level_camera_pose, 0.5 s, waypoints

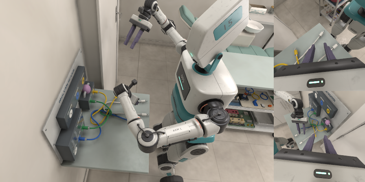R 13 624 938, -42 77 -48, -76 -1 65, 40. L 69 909 735, 33 84 44, 81 -2 -58, 40. Base. Camera 996, 7 74 67, 100 -10 0
R503656484458577452424499565040 L517727434533584544581498442040 B500500500

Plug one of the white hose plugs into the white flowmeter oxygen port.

L531730447549583525545500411040
